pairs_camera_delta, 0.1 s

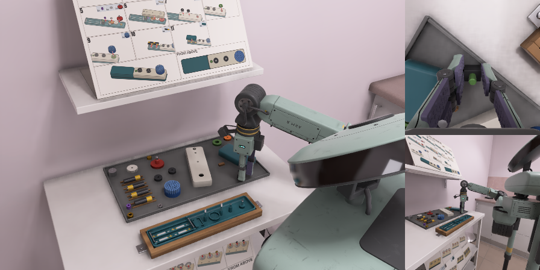R 124 111 1134, -1 83 55, -40 50 -77, 23. Base. Camera 1611, 1 -83 -55

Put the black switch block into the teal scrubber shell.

position x=+0 y=-3 z=-2 rotation rx=+0.4 ry=-0.2 rz=+0.3 grip=-6 | base forward=+0 left=+0 turn_left=+0.0
